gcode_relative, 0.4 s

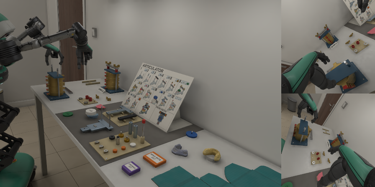R 605 -180 263, -1 1 -100, 20 98 1, 96, tips 16 -12 123, 23 106 124, 6 105 125, -10 40 66, -22 39 59. L 425 58 225, -1 4 -100, -92 -40 0, 64, tips 15 -7 124, 24 -86 125, 6 -86 126, -10 -41 66, -21 -39 60. Base. Camera 650 -1449 513, 22 93 -31, 98 -21 6

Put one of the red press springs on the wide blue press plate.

T1 G91 G1 X3.7 Y9.0 Z-15.3 A0.0 B0.0 C-2.5 S81.0
T1 M100 (thumb) -0.6 13.7 1.2
T1 M100 (index) 0.0 -9.8 1.0
T1 M100 (middle) 0.1 -11.5 0.0
T2 G91 G1 X-3.2 Y15.3 Z2.2 A0.0 B0.0 C-2.8 S63.4
